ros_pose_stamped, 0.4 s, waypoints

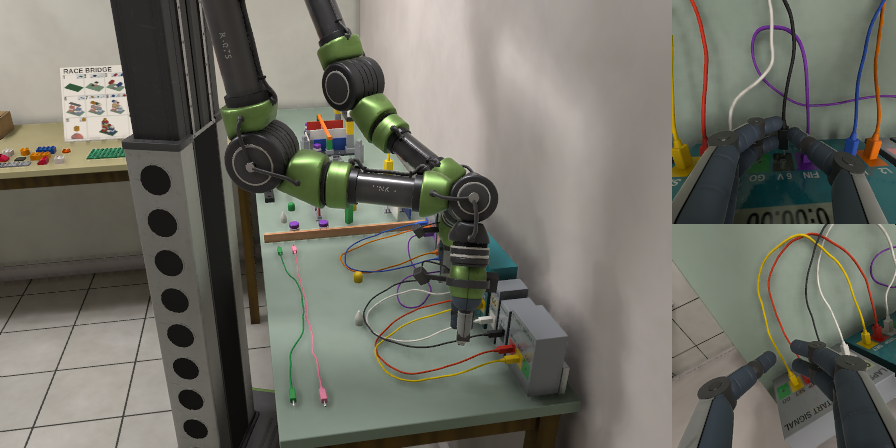R 478 -257 902, 0 23 -97, 0 97 23, 15, tips 0 -17 146, 12 15 147, -12 16 146. L 447 30 839, -5 6 -100, -26 96 7, 5, tips 0 12 145, 12 -10 147, -12 -11 146. Base. Camera 432 -1103 1508, -18 88 -44, 98 19 -2
right_pose: {position: {x: 0.4780, y: -0.2571, z: 0.9015}, orientation: {x: -0.002, y: 0.993, z: 0.117, w: 0.001}}
right_gripper: {position: 0.0154}
right_thumb: {thumb_x: 0.0000, thumb_y: -0.0170, thumb_z: 0.1457}
right_index: {index_x: 0.0115, index_y: 0.0155, index_z: 0.1468}
right_middle: {middle_x: -0.0115, middle_y: 0.0155, middle_z: 0.1464}
left_pose: {position: {x: 0.4473, y: 0.0304, z: 0.8392}, orientation: {x: 0.131, y: -0.991, z: -0.033, w: 0.023}}
left_gripper: {position: 0.0053}
left_thumb: {thumb_x: 0.0000, thumb_y: 0.0115, thumb_z: 0.1447}
left_index: {index_x: 0.0115, index_y: -0.0103, index_z: 0.1465}
left_middle: {middle_x: -0.0115, middle_y: -0.0114, middle_z: 0.1464}
base: {forward: 0.0000, left: 0.0000, turn_left: 0.000}

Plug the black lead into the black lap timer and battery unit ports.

right_pose: {position: {x: 0.4780, y: -0.2569, z: 0.9016}, orientation: {x: -0.002, y: 0.993, z: 0.118, w: 0.001}}
right_gripper: {position: 0.0161}
right_thumb: {thumb_x: 0.0000, thumb_y: -0.0174, thumb_z: 0.1452}
right_index: {index_x: 0.0115, index_y: 0.0163, index_z: 0.1463}
right_middle: {middle_x: -0.0115, middle_y: 0.0151, middle_z: 0.1461}
left_pose: {position: {x: 0.4625, y: 0.0364, z: 0.8395}, orientation: {x: 0.131, y: -0.991, z: -0.023, w: 0.022}}
left_gripper: {position: 0.0000}
left_thumb: {thumb_x: 0.0000, thumb_y: 0.0042, thumb_z: 0.1417}
left_index: {index_x: 0.0115, index_y: -0.0035, index_z: 0.1436}
left_middle: {middle_x: -0.0115, middle_y: -0.0046, middle_z: 0.1435}
base: {forward: 0.0001, left: 0.0001, turn_left: 0.000}
